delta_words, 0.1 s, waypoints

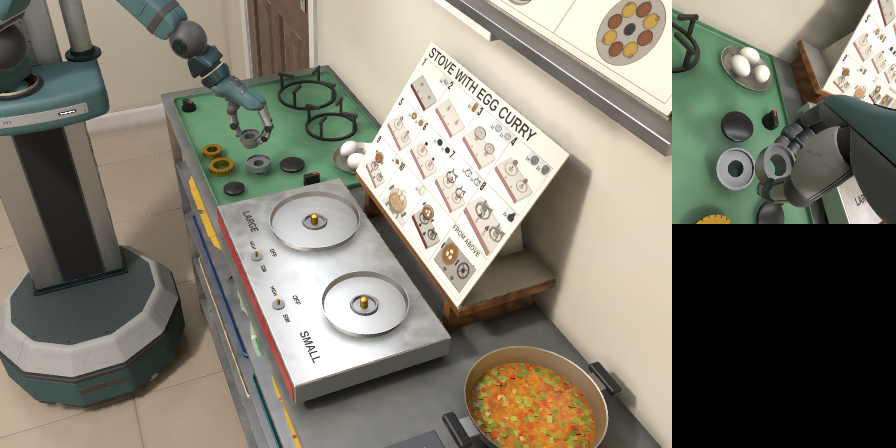R -185 773 1261, 0 100 1, 95 1 -31, 40, tips 15 19 124, 21 73 125, 4 74 126. Base. Camera 887, 0 63 77, 100 0 0

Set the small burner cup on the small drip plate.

R right 60 up 10 near 90 cw 3 close 14t501513498i499492499m500495499 B499500500
